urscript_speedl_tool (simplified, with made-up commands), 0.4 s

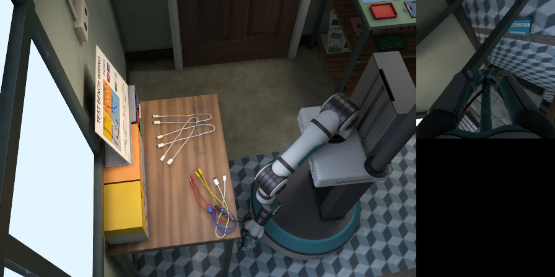R 151 1956 522, -54 59 -60, 66 -14 -73, 5, tips 0 -10 147, 9 -3 147, 6 8 147, -6 10 147, -11 -3 147. Base. Camera 2360, 0 87 50, 100 0 0

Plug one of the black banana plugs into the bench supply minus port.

speedl(in_tool([-0.001, 0.007, -0.011, 0.00, 0.00, 0.00]), a=5)
rq_move(255)
set_thumb([0.000, 0.000, 0.000])
set_index([-0.003, -0.003, 0.000])
set_middle([0.000, 0.000, 0.000])
set_ring([0.000, 0.000, 0.000])
set_little([0.000, 0.000, 0.000])
set_base([0.000, 0.000, 0.000])
